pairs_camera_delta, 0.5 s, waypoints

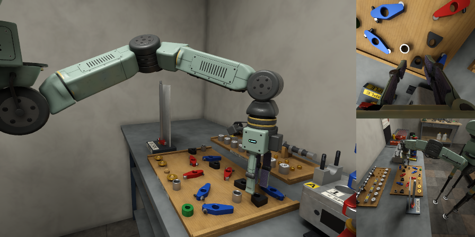R 197 164 485, -1 98 20, 70 -14 70, 43. Base. Camera 327, 0 -98 -21

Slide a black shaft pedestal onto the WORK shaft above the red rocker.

position x=+2 y=+28 z=+7 rotation rx=-0.1 ry=-0.2 rz=-0.6 | base forward=+0 left=+0 turn_left=+0.0
